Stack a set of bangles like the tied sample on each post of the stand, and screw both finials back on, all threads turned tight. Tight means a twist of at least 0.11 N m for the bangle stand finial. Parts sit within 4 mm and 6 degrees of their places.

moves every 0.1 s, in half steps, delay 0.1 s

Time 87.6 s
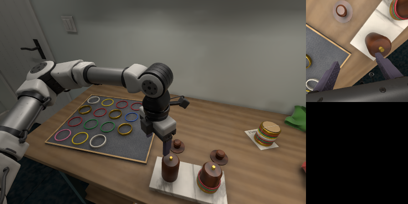C538 R493605325501600500558500418079e413559355

R376538555
R377546554
R377548554
R379550554
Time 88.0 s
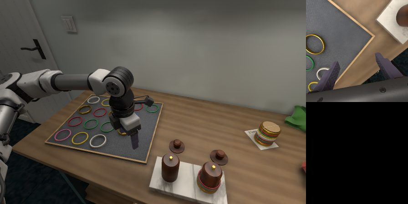C538 R466614338500600500559500419079e377568349

R379548554e377522433
R383546552e386504424
R388542549501498502500
R410536539
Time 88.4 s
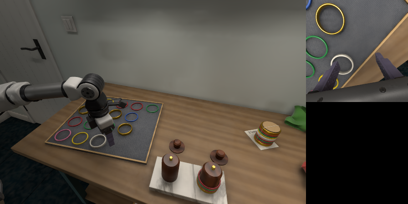C538 R442623348500600500559500419079e354572334

R434526529
R466514516
hold
hold
